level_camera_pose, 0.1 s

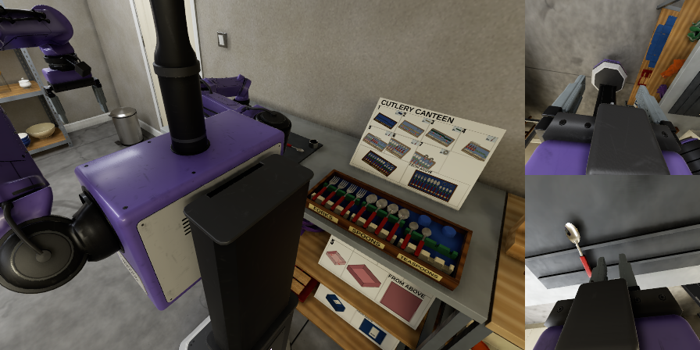R -78 550 1067, 1 100 -1, 75 -1 -66, 25. L -500 304 681, 0 100 0, 67 0 74, 94. Base. Camera 1486, 2 60 80, 100 -3 0
R480637517501600499575499434025 L375576420500600500567500574094 B500500500

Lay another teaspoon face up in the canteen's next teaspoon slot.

R469640524500600500575500434025
